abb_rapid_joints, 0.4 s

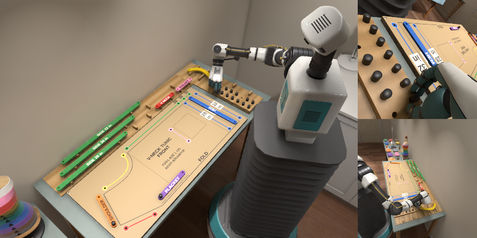R joints 3 55 81 93 -92 -97, 323 -456 25, 0 4 -100, 1 100 4, 21, tips 15 29 124, 23 65 125, 6 64 126, -10 40 66, -21 39 59. Torso joints 405. Base. Camera 338 890 1248, 10 -66 -75, -99 -16 0
MoveAbsJ [2.8,54.9,80.9,93.5,-92.1,-97.4], vmax, fine, tool0;
g_MoveTo 21.1;
Set_thumb [15.2,28.8,124.5];
Set_index [23.3,65.2,125.4];
Set_middle [6.2,64.4,125.7];
Set_ring [-9.7,40.1,65.6];
Set_little [-21.1,39.3,59.3];
Set_torso [404.8];
Set_base [0.0,0.0,0.0];

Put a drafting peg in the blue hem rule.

g_MoveTo 0.0;
Set_thumb [15.3,37.0,124.5];
Set_index [23.4,56.8,125.6];
Set_middle [6.2,57.4,125.8];
Set_ring [-9.7,40.2,65.7];
Set_little [-21.3,39.6,58.5];
